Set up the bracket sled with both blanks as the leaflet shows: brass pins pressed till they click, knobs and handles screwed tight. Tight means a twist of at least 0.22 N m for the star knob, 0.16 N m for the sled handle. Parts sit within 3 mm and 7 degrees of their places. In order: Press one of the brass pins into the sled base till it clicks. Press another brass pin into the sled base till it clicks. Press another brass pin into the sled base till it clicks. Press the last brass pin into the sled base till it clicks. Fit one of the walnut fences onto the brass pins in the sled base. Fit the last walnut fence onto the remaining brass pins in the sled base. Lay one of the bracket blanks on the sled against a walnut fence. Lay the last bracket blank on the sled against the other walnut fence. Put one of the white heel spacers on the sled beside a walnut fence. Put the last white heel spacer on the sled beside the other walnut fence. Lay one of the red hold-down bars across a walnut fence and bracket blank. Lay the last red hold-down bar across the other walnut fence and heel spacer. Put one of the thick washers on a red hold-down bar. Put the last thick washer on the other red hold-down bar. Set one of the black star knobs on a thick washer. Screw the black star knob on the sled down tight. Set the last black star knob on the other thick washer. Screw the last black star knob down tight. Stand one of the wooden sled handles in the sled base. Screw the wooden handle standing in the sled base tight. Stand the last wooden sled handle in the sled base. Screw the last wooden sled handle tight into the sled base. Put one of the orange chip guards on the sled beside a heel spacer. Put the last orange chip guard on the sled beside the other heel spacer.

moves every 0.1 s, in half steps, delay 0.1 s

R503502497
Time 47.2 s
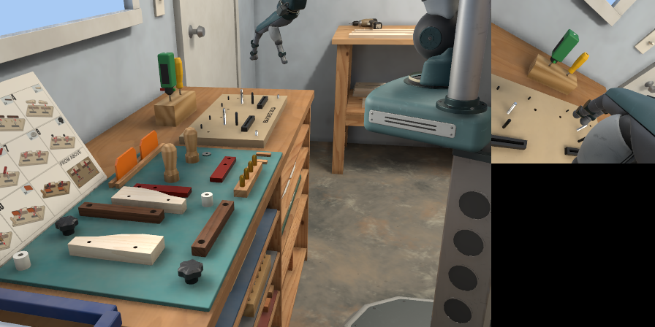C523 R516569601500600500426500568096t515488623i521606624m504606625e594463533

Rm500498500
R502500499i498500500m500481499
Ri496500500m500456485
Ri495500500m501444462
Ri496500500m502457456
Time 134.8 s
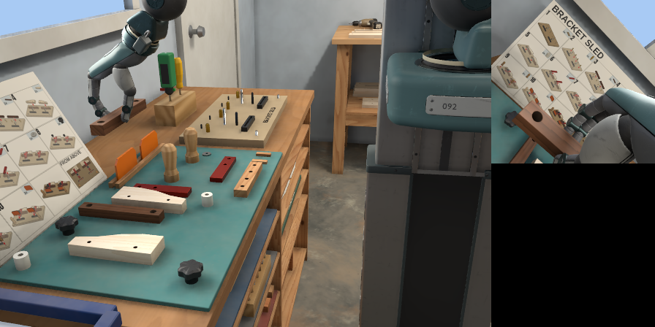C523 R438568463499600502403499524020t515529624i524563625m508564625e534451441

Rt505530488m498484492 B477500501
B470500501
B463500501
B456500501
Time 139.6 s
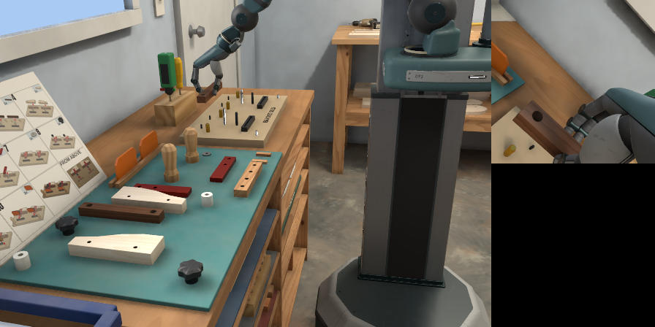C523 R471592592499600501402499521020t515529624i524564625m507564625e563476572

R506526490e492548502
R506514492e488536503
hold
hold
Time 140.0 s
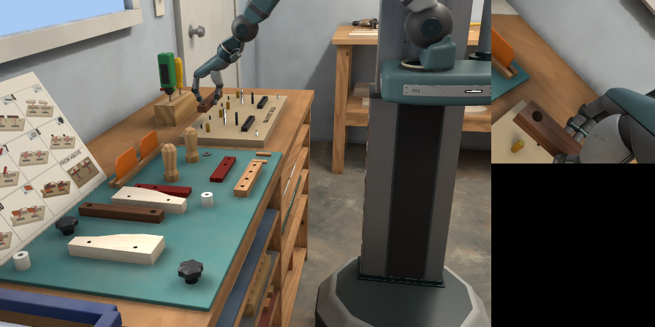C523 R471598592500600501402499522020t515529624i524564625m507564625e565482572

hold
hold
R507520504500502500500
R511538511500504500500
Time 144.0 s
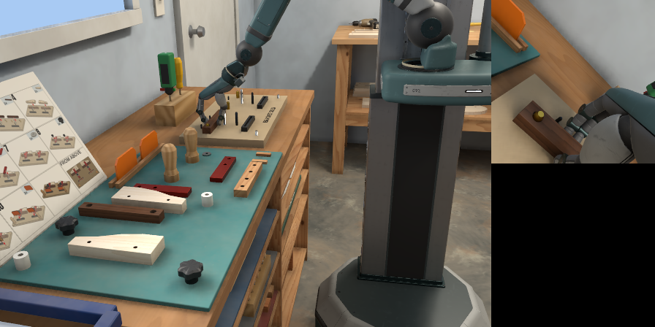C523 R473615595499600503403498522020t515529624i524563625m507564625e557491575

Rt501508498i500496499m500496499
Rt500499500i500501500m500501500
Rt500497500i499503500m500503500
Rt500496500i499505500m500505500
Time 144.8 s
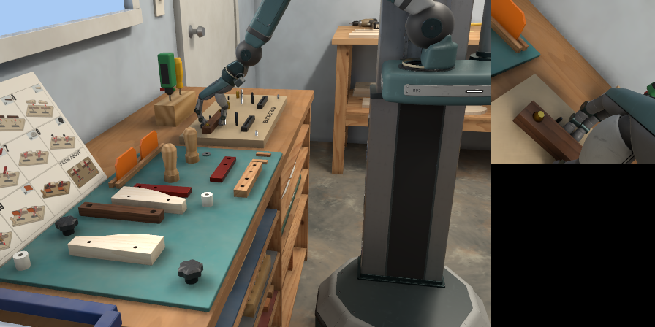C523 R472615595499600503402498522037t515521624i524573626m507573625e557491575

hold
hold
hold
hold
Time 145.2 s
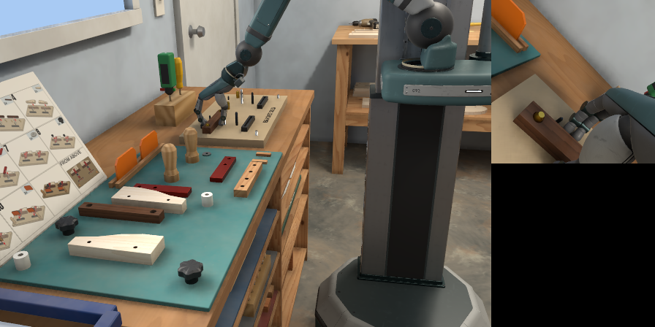C523 R472615594499600503402498522038t515521624i523573626m507573625e557491575

hold
hold
hold
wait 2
R503496497
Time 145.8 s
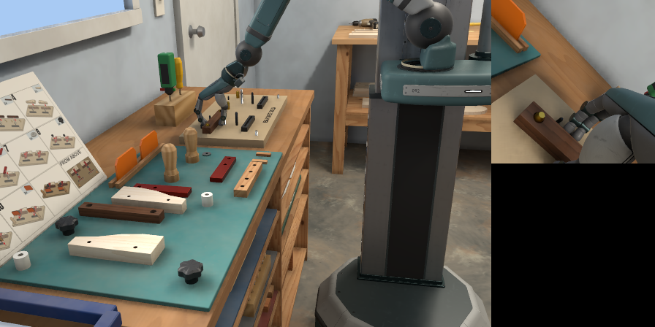C523 R472615594499600503402498522038t515521624i523573626m507573625e557490575

R503484497
R503472497
R503464495
R503462497
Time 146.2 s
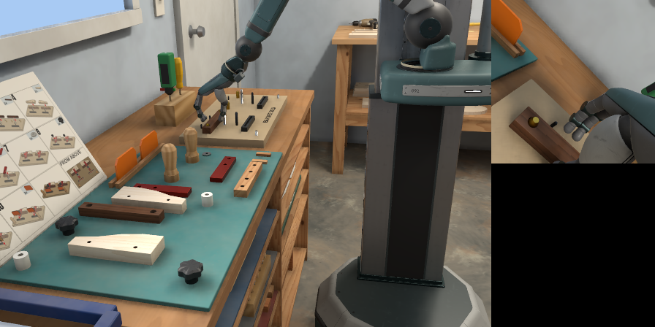C523 R472610594499600503403498522038t515521624i523573626m507573625e559488575

R503476497
hold
hold
hold
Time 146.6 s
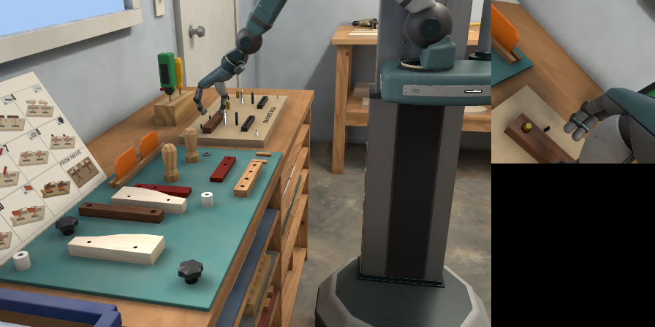C523 R473606594499600503403498522038t515521624i523573626m507573625e562485574

hold
hold
hold
R498502494
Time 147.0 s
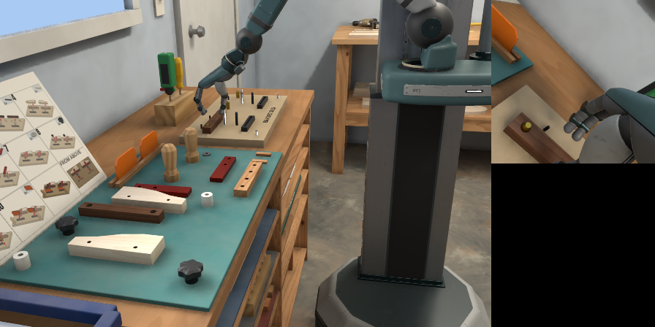C523 R473606594499600503402498522038t515521624i523573626m507573625e561486574

hold
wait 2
Rt500499500i500501500m500499500
Rt500492502i499509502m499490495
Rt500481502i496520501m498478479
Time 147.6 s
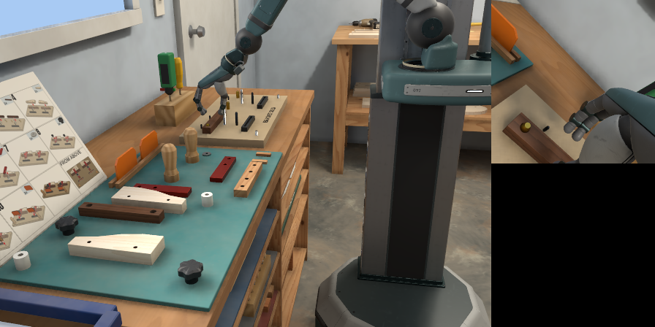C523 R472606595499600503402498522038t515521624i523573626m507573625e561486574

Rt501473500i494528499m499472460
Rt500475497i494522497m501481456
Rt500484497i495514497
Rm501498490
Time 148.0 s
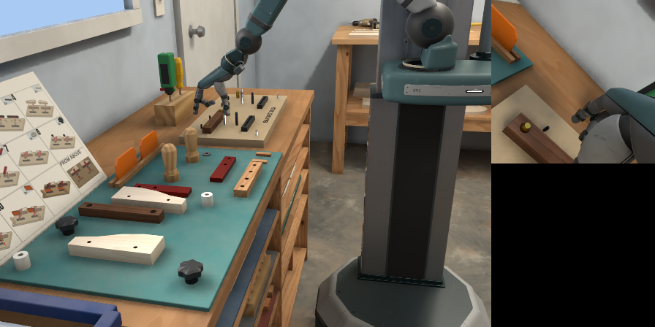C523 R472606595499600503402498522062t515496625i518601626m505544588e561486574

Rm500500496
hold
hold
hold
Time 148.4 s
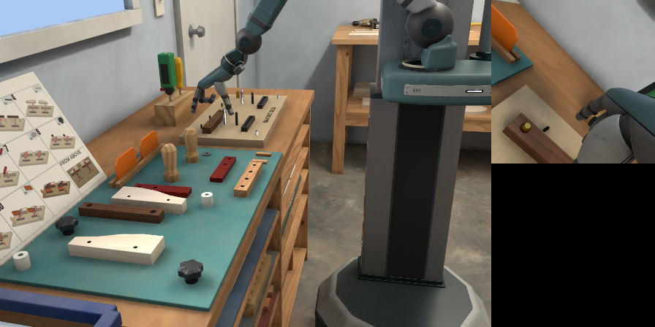C523 R472606595499600503402498522071t515488623i515606624m506543576e561486574

hold
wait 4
R505478467500496500500t500503501i500494502
R509454442500490500500t500511501i500482502
R514442423502488499500
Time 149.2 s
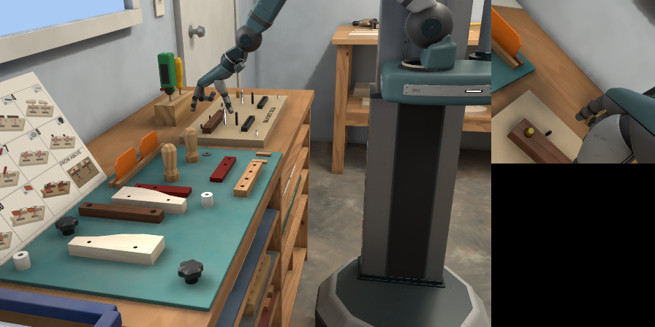C523 R473603591499600502402498520069t515489623i515603624m506543574e562484573

R519442414500486500500t500513500i500488500
R524454402500484500500t500511500i500490500
R528470392500482500500t500513500i500489500
R533486389500480500500t500514500i500489500
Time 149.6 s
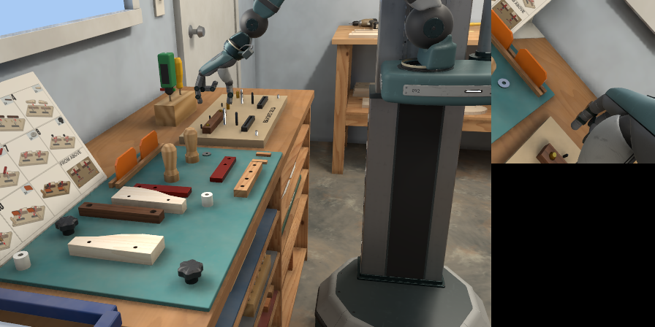C523 R477592573498600502400498508044t515505624i515584626m506543574e571476565

R537500388500480500500t500512500i500496500
R537508394499482498500t500501500i500497500
R534512405499484498500t501510499i501486498m500500498
R528512422500488500500t500501500i500496500m501500500
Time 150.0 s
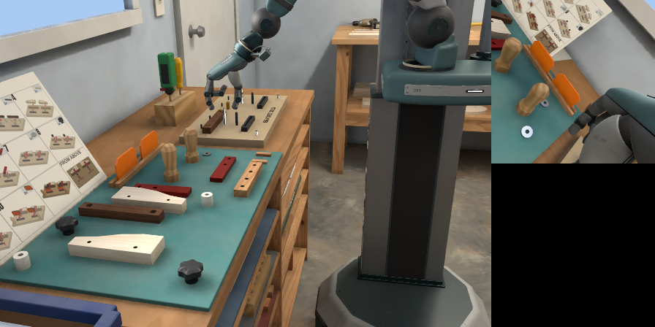C523 R483591555498600502400498495029t515516624i515577626m506543574e575473558

R521510436500492500500t501513498i501488498m500500498
R512506455t500498500i499507500m500500501
R505506472502498499500i499506500
R502504477i499508501
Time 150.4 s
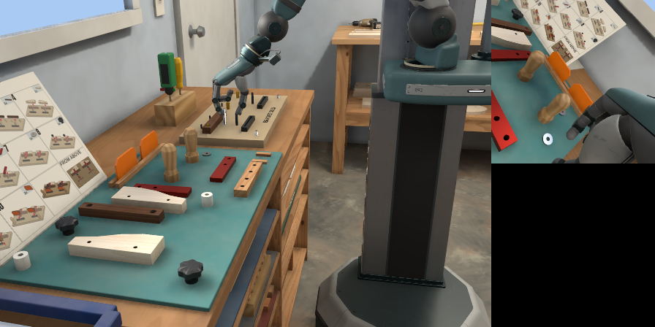C523 R488592546497600501401498488017t516524623i516567624m506543573e576472555

hold
B501500500
B509500499
B523500498
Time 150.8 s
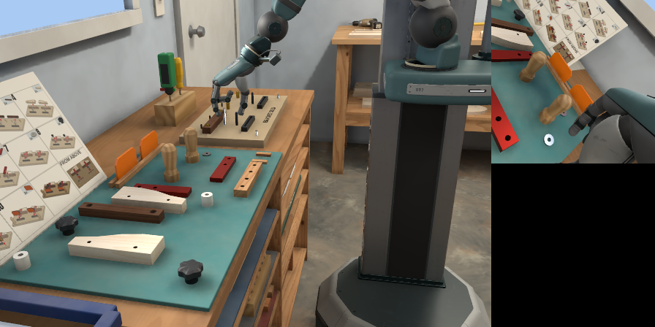C523 R488592545498600501401498487026t515518624i515575625m506543574e575473554

R497506476502502499500 B538500497
B548500496
B552500496
B551500495
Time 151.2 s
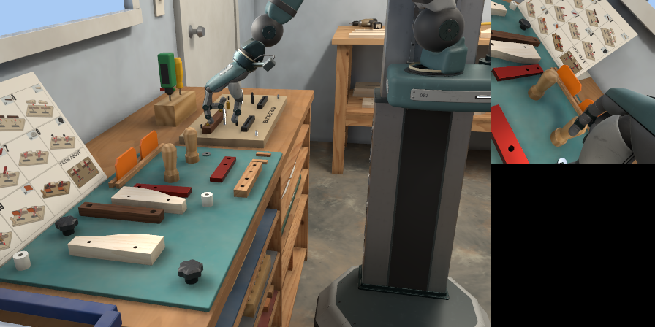C523 R483593529498600501401498488026t515518624i515575625m506543574e570474540

B545499494
B531500497
B514500501
B502500496
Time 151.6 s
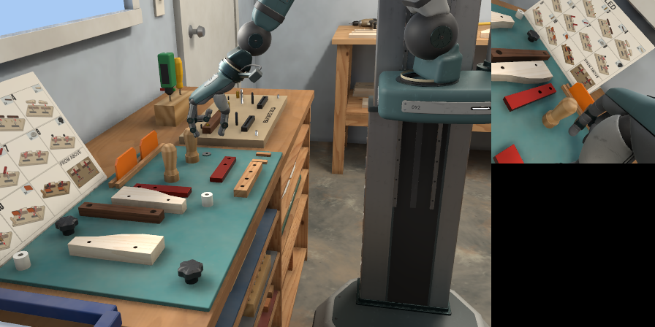C523 R477594513498600502401499490026t515518624i515575625m506543574e569472523

B498500487
B499500475
R493508481 B500500464
B500500454
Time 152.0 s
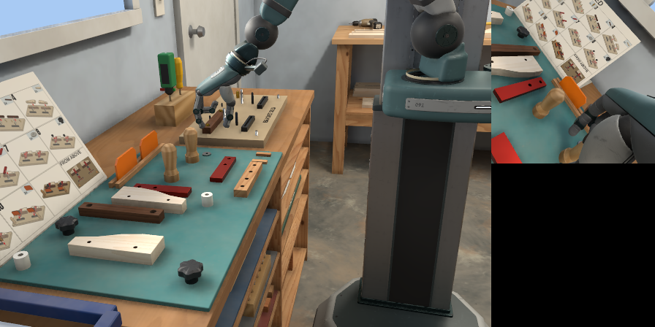C523 R480592520497600502400497494026t515518624i515575625m506543574e568472524

R493506483 B500500445
R498504484 B500500436
B500500431
B500500427
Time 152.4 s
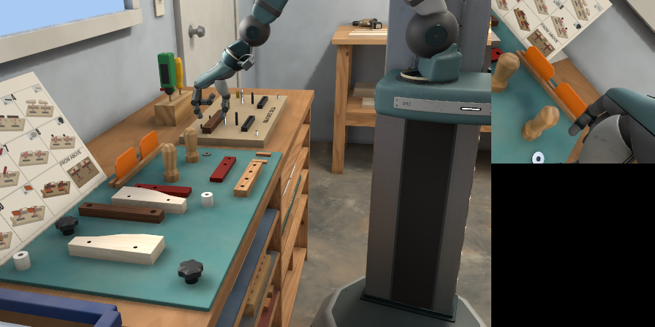C523 R476593546499600502401499513026t515518624i515575625m506543574e565473532

R507492494 B500500424
B500500423
B500500423
B500500426
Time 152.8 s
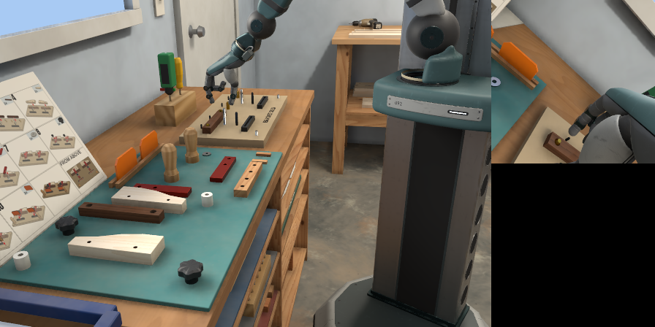C523 R481593577499600503407498536026t515518624i515575625m506543574e563473545

B500500430
B500500436
B500500443
B500500452
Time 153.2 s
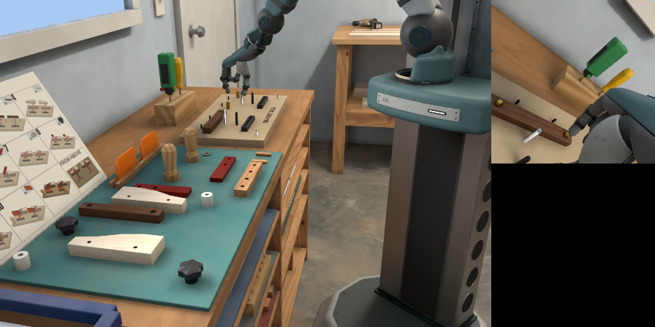C523 R491593601500600503415498552026t515518624i515575625m506543574e565474556

R506498498 B501500460
R512496492 B502500470
B501500483
R508490475
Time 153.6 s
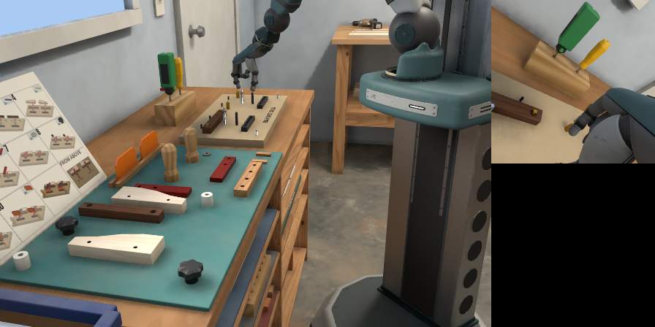C523 R499594619500600502422499563026t515518624i515575625m506543574e569472560

hold
hold
hold
hold
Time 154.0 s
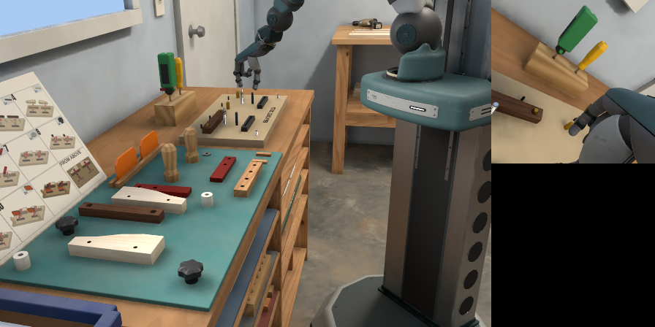C523 R500592617500600503422498563026t515518624i515575625m506543574e570471560

hold
hold
hold
hold
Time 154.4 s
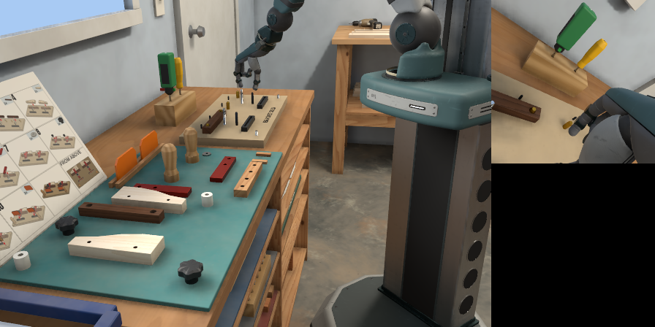C523 R500593618500600502422498563026t515518624i515575625m506543574e570471560

hold
R466500474504490499500
R434498458508478498500
R417498442512470497500
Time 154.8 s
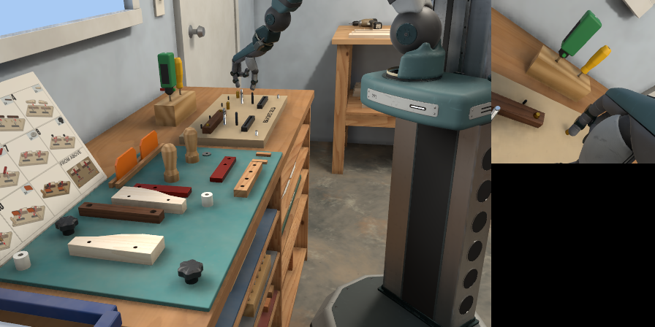C523 R496593616500600504419497558026t515518624i515575625m506543574e569472559

R410496430514466498500
R408496424514466498500
R406498416514466498500
R408496409513468501500
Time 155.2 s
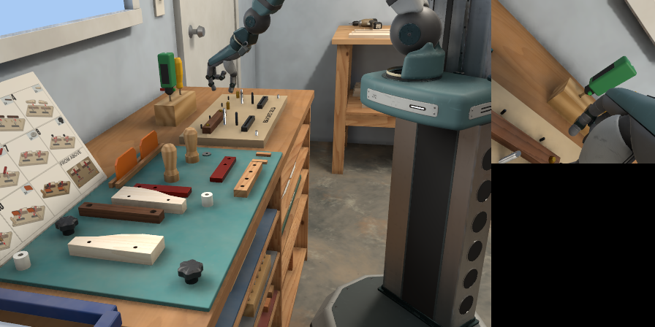C523 R478592605500599514406495535026t515518624i515575625m506543574e562474557

R410496403513468501500
R416498399515468500500
R418500394515468500500
R423500389513470503500
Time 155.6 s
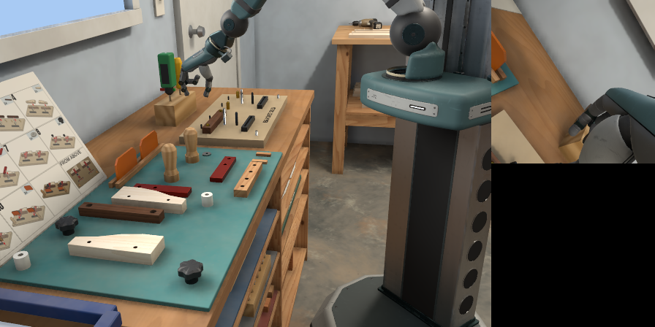C523 R460591590496597522401493509026t515518624i515575625m506543574e554478552

R428498385513470503500
R434500382513470503500
R437500379514470504500
R442502375514472504500
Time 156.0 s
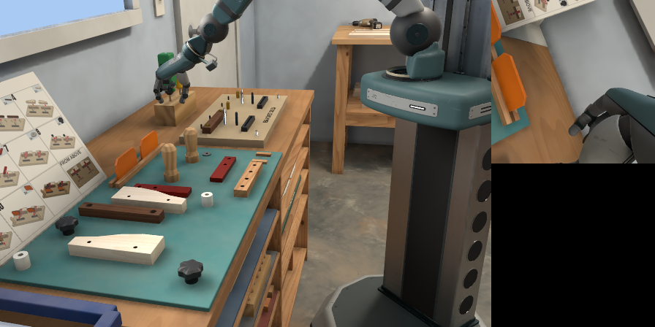C523 R445591571488595529401493485026t515518624i515575625m506543574e547482545

R448502373513472503500
R454500372514474504500
R458502371512474505500
R463502369512474505500
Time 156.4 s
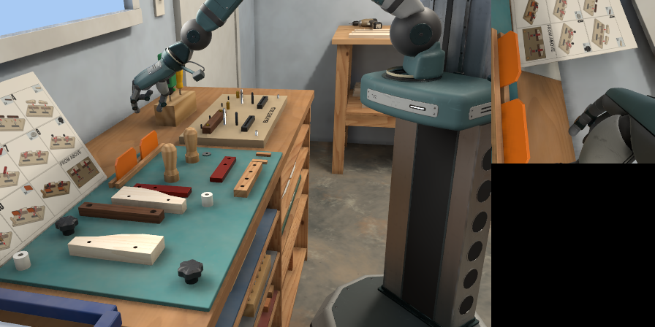C523 R433591550479592534408492462026t515518624i515575625m506543574e541486538

R468504370512474505500
R472508371512474505500
R477512374512474507500
R482516378510474507500
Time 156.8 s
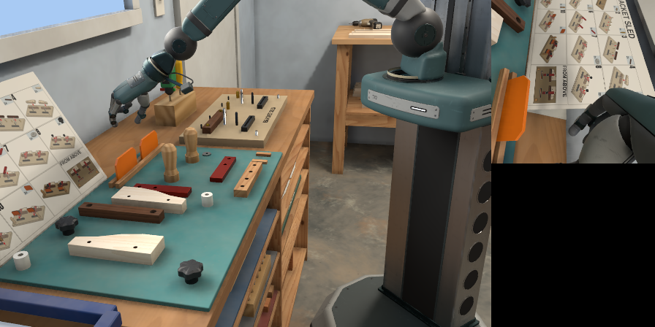C523 R425592529470588536416494446026t515518624i515575625m506543574e537491529

R487518385510476506500
R491520393508476506500
R493526400508476508500
R496530410507476509500
